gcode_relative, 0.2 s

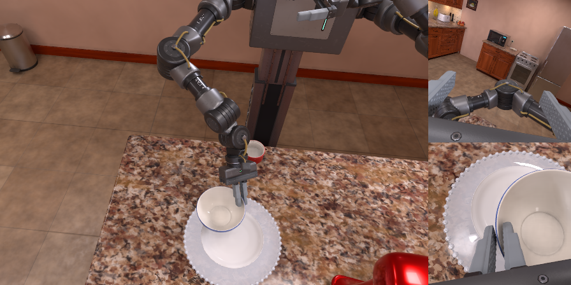R 708 -171 119, 60 21 -77, 49 -86 15, 11. L 403 -104 609, 31 -95 -7, -94 -32 12, 110. Camera 1175 -253 956, -64 -2 -77, -8 100 4

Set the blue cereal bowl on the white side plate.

T1 G91 G1 X22.8 Y25.5 Z-7.3 A-0.1 B-0.5 C2.3 S0.5
